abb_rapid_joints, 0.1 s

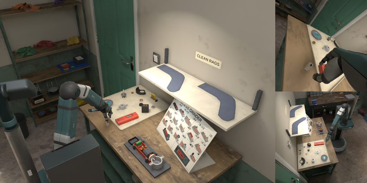R joints 54 18 123 2 -8, 364 -402 73, -6 -5 -100, 67 -74 -1, 21, tips 15 22 125, 15 72 125, 6 43 74. Torso joints 577. Base. Camera -857 146 1139, 71 -46 -54, -56 -83 -2
MoveAbsJ [54.1,17.5,123.0,2.5,-7.8], vmax, fine, tool0;
g_MoveTo 20.8;
Set_thumb [15.0,22.0,124.5];
Set_index [14.9,72.0,125.5];
Set_middle [6.4,43.5,73.9];
Set_torso [576.7];
Set_base [0.0,0.0,0.0];

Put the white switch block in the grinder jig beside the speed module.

MoveAbsJ [51.7,18.7,121.6,2.4,-7.2], vmax, fine, tool0;
g_MoveTo 20.9;
Set_thumb [15.2,22.2,124.5];
Set_index [14.8,72.1,125.5];
Set_middle [6.1,43.6,74.2];
Set_base [-0.1,0.0,0.0];
